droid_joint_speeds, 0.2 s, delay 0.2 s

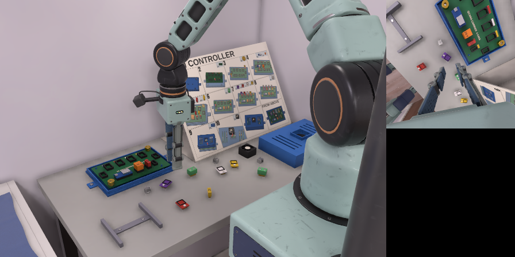R joints 25 48 30 105 -38 36 -48, 519 -17 78, 2 1 -100, 97 -26 1, 34. Torso joints 407. Base. Camera -210 448 598, 72 -52 -45, -59 -81 -1

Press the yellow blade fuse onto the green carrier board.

[0.01, -0.28, -0.29, 0.61, 0.00, -0.45, 0.45, 0.75, 0.000, 0.000, 0.000, 0.00]
